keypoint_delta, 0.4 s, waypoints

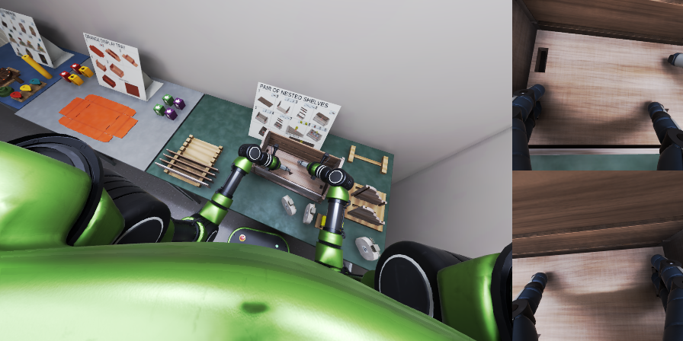R 286 781 378, 16 86 49, 90 8 -43, 126, tips 0 -72 146, 12 71 147, -12 73 146. L 98 781 400, 28 89 37, 87 -7 -48, 126, tips 0 72 146, 12 -71 146, -12 -75 145. Base. Camera 861, 0 91 42, 100 0 0

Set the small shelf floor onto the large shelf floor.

R499538499506502497498499501t500500500i500500500m500511495 L500538500494501503502499498t500500500i500500501m500490496 B500500500
